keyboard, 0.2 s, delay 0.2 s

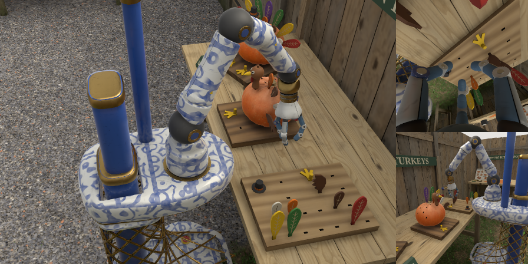R 328 1046 1103, 9 96 -26, 56 -26 -78, 41, tips 0 -29 147, 24 14 147, -25 14 146. Base. Camera 1230, 0 68 73, 100 0 0

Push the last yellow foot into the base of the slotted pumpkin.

> d29 f30 s11 k1 l2
